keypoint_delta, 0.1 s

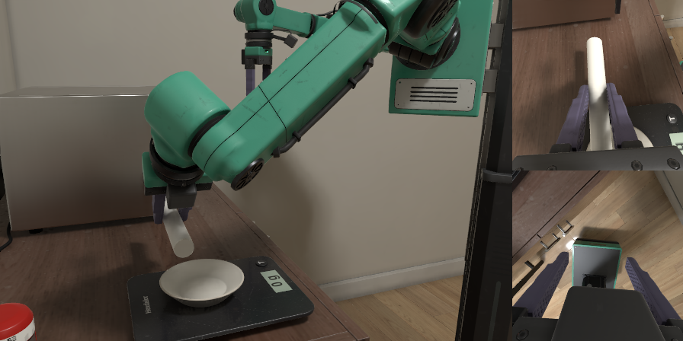R 7 88 1046, 0 100 0, 42 0 91, 80. L -122 205 569, -24 70 67, 94 0 33, 24. Camera 1067, 0 24 97, 100 0 0

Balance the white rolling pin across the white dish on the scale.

R500500500500500500500500500 L530503462477499493522500509
